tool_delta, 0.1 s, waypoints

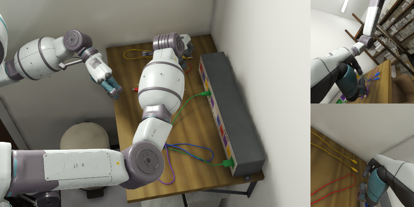R 117 1132 1027, 33 94 0, 24 -9 97, 10, tips 24 37 133, 26 80 135, 9 54 93. L -147 1090 812, 51 76 -41, -40 63 67, 6, tips 24 -39 133, 26 -77 135, 9 -55 93. Base. Camera 1205, -1 81 59, 100 1 0

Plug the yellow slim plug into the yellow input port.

R526573508495490483499t500500500i499500500m500500500 L500500500501502500501t499500500i500500501m500500500 B500500500
